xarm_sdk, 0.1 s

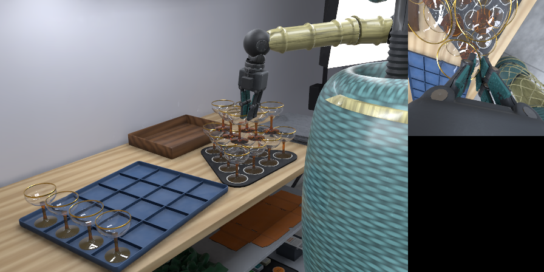R 606 -281 232, 12 2 -99, -98 -15 -12, 11. Camera -215 770 631, 66 -67 -34, -72 -69 -3
arm.set_servo_cartesian([605.8, -280.7, 232.3, -173.0, -0.2, -81.0])
arm.set_gripper_position(87)

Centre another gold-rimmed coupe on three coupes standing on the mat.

arm.set_servo_cartesian([605.1, -280.2, 219.9, -172.9, -0.1, -81.0])
arm.set_gripper_position(3)
